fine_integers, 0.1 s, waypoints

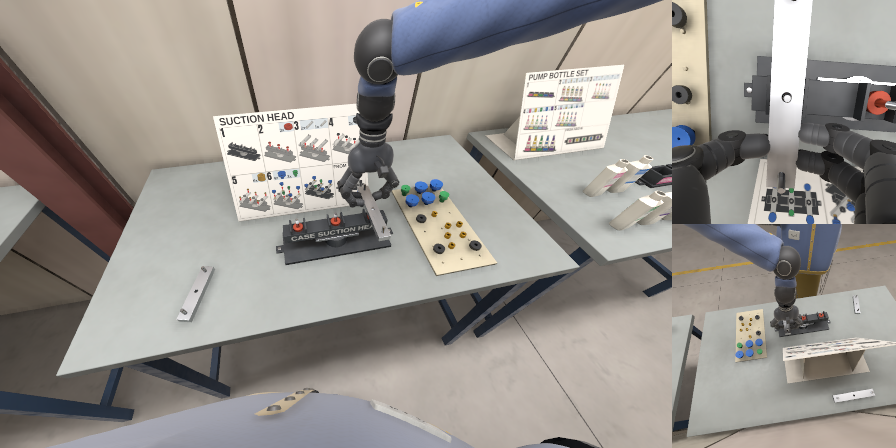R 642 3 98, -5 -3 -100, -36 93 -1, 24, tips 0 -24 158, 15 22 160, -15 22 159. Base. Camera 134 9 576, 65 10 -76, 16 -99 0
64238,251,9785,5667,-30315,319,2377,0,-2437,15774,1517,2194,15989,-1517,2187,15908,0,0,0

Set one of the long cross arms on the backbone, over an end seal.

64213,270,9060,5681,-30292,321,893,0,-985,15076,1517,800,15214,-1517,971,15438,0,-1,0
